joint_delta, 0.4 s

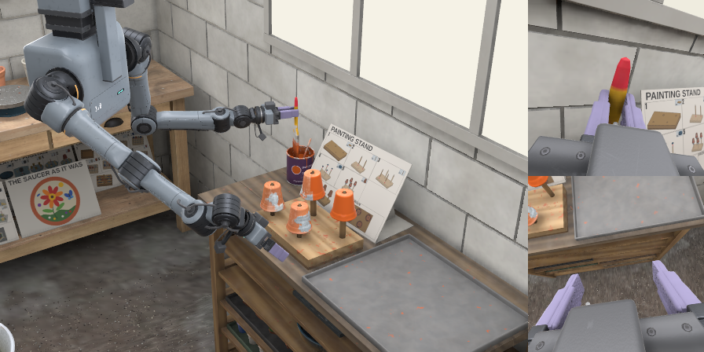R joints 57 1 48 46 -43 -88 -44, 734 -298 1177, 38 52 -76, 80 -59 0, 94. L joints -12 15 28 96 6 -4 18, 491 629 1149, 84 54 0, 54 -84 0, 20. Torso joints 725. Base. Camera 1303 -1848 2300, -31 82 -48, 94 35 -1

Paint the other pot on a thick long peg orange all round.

L472519506631464353532480 B500500500
